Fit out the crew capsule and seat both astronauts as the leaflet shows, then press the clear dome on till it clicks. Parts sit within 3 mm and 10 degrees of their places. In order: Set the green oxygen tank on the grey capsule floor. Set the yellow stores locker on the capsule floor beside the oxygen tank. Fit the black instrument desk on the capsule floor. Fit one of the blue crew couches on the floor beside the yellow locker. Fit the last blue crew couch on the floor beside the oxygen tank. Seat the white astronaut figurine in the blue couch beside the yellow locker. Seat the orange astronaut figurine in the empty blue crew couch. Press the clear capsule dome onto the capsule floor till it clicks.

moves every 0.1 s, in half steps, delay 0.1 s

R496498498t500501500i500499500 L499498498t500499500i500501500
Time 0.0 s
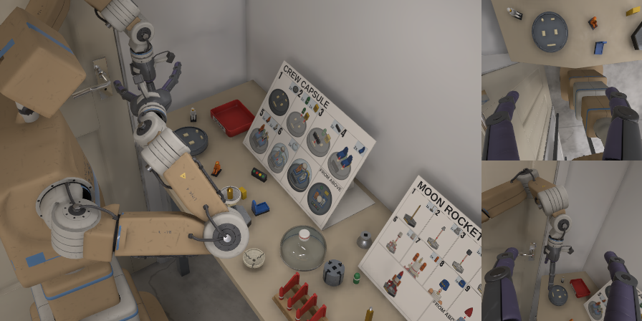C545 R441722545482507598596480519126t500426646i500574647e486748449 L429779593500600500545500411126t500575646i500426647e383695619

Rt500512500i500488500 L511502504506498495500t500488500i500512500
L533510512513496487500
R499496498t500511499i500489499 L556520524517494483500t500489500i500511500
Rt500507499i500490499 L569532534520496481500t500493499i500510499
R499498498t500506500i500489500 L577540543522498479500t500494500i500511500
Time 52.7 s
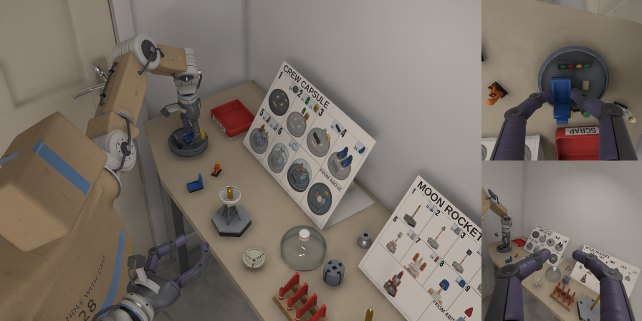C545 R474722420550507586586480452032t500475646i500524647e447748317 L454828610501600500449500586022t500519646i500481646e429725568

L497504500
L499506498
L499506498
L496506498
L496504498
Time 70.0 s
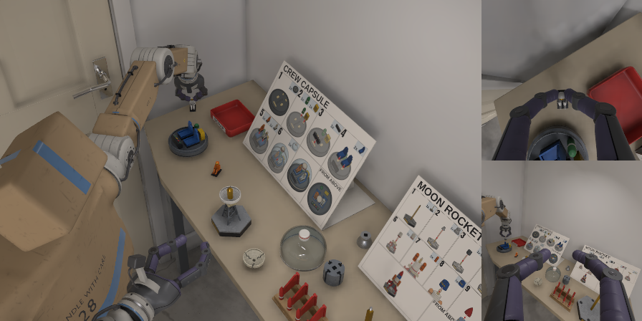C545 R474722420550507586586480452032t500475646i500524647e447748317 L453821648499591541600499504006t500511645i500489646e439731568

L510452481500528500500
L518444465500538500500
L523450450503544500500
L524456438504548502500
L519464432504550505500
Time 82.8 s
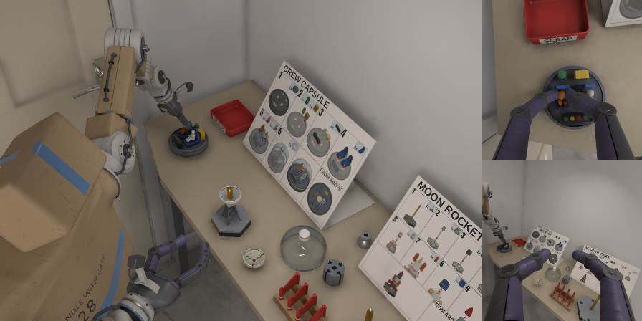C545 R474722420550507586586480452032t500475646i500524647e447748318 L450824619534591522548503412006t500511646i500489646e424717567

Lt500492497i500511496
L499494498
L499492498t500495498i500506498
Lt500499500i500501500
Lt500502500i500498500
Lt500504500i500497500
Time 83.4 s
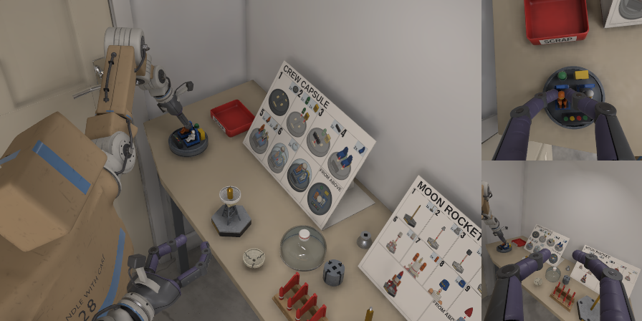C545 R474722421550507586586480452032t500475646i500524647e447748317 L450823619534592522548503412007t500511646i500488646e424716566

Lt500506499i500495499
Lt500506500i500494500
Li500496500
hold
hold
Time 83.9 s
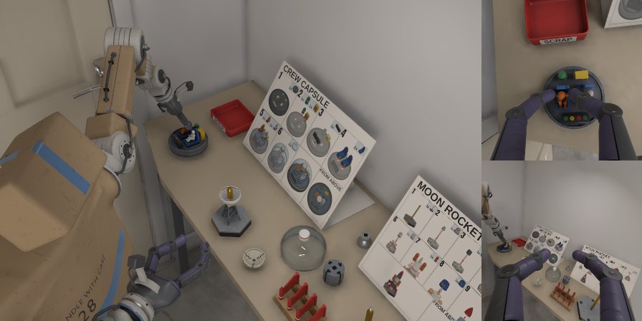C545 R474722420550507586586480452032t500475646i500524647e447748317 L450823619534591522548503412020t500519646i500482646e424716566

hold
L497488500
L497478500
L497472497
L501470494502500499500t500506500i500493500
L519466482508500501500t500513500i500486500
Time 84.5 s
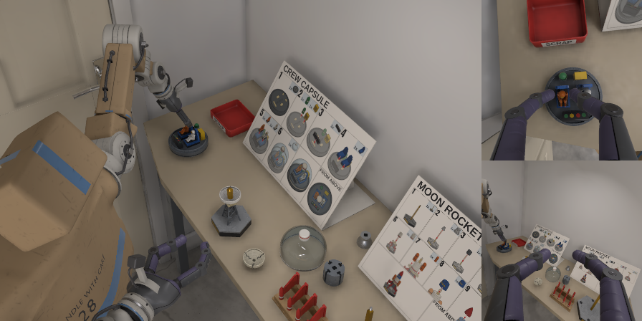C545 R474722420550507586586480452032t500475646i500524647e447748317 L450819619534591522548503413021t500519646i500482646e424713565

L538464464515500503500
L560470437519502505500t500508500
L573480422520502502500e528458474
L578486412520502499500e525470480
L575488409516502497500
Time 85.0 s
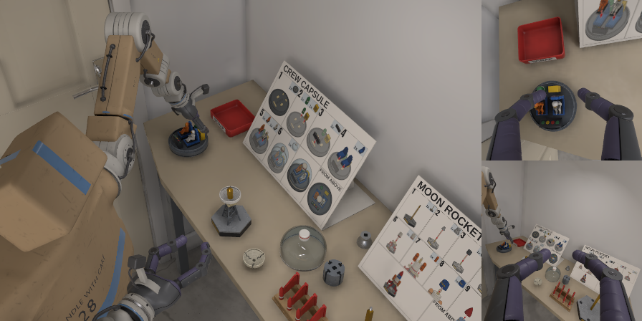C545 R474722420550507586586480452032t500475646i500524647e447748317 L465813606532588536548517414048t500532646i500468646e429701559

L574490405510504497500
L572490404507504496500
L570490403505504496500
L569490401502502496500
L566492401499502496500
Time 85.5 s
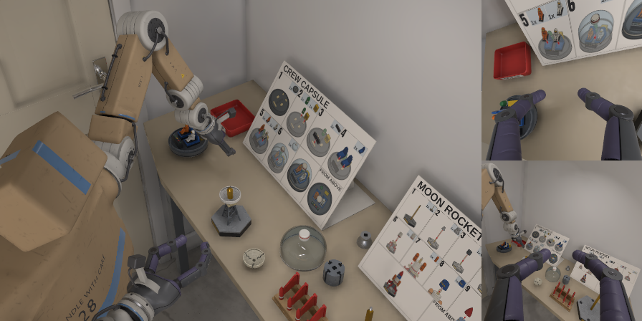C545 R474722420550507586585480452032t500475646i500524647e447748317 L485811580536583542546524414048t500532646i500468646e438698555

L566492401496502495500e567510478
L566492398493502495500e577508465
L565492400492502496500e580502452
L564492398490502498500e573504450
L562492397489502499500e562514459
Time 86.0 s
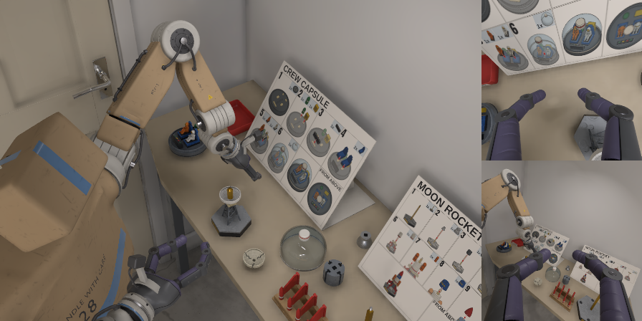C545 R474722420550507586585480452032t500475646i500524647e447748318 L503809554538584538545519413048t500532646i500468646e457700547

L562494397487502500500e553520467
L562494397484500500500e550524469
L562496397483500501500e547528469
L562498397483500504500e546526462
L559500402482500507500e543528461
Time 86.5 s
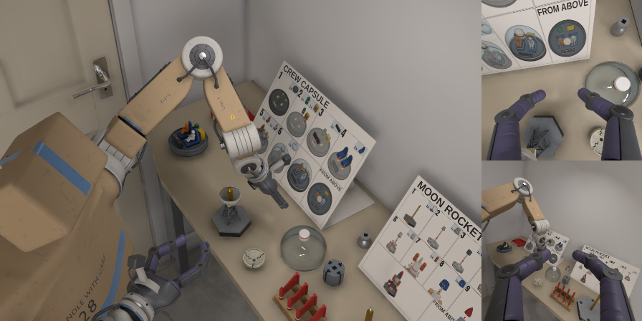C545 R474722420550507586585480452032t500475646i500524647e447747318 L520809527537589527545509411048t500532646i500468646e472705537

L554502409482500507500e541524458
L544510427485500507500
L531514446487500506500
L516508469
hold
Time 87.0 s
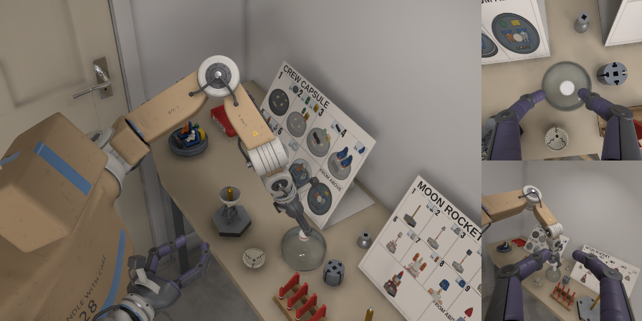C545 R474722420550507586586480452032t500475646i500524647e447747318 L532813507530594516545500411048t500532646i500468646e482710527

L499496498
hold
L500500500
L503518500
L506534498
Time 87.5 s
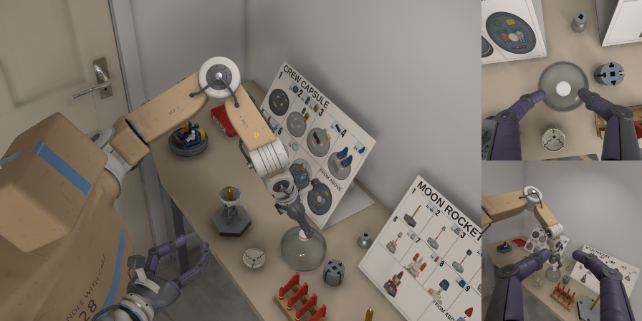C545 R474722420550507586586480452032t500475646i500524647e447747318 L533813507531594515545499411048t500532646i500468646e482711526

L506532498
L503520500500500500500
L500512500
L500508500
hold
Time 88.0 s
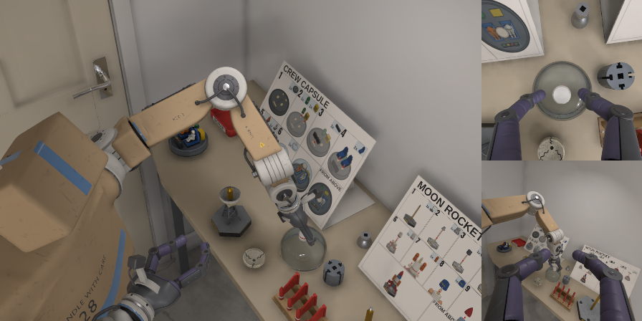C545 R474722420550507586586480452032t500475646i500524647e447747318 L534821507531594515545500411048t500532646i500468646e485715524

L497500500
hold
Lt500488500i500512500
hold
Lt500488500i500512500
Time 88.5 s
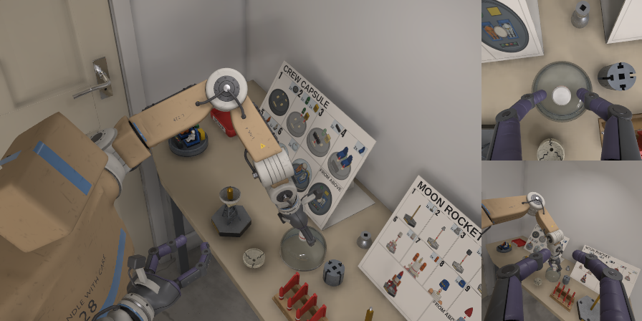C545 R474722420550507586586480452032t500475646i500524647e447747318 L534821507531594515545500411038t500527646i500472647e486716524

Lt500498499i500503499
Lt500492497i500512496
Lt500486494i500521492
Lt500483493i500524490
Lt500484494i500521492
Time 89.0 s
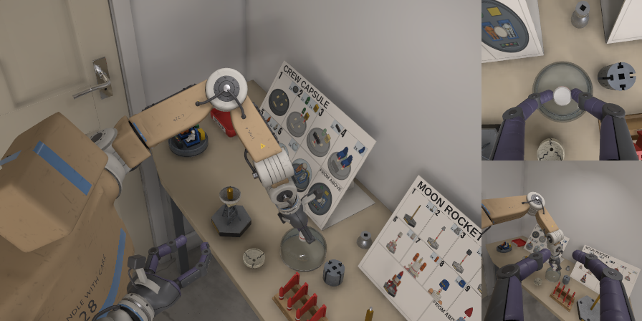C545 R474722420550507586586480452032t500475646i500524647e447747318 L534821507531594515545500411023t500521645i500481645e486716524

L497492500t500483494i500521492
L497486500
L497474500i500522491
L497460500
L499452498
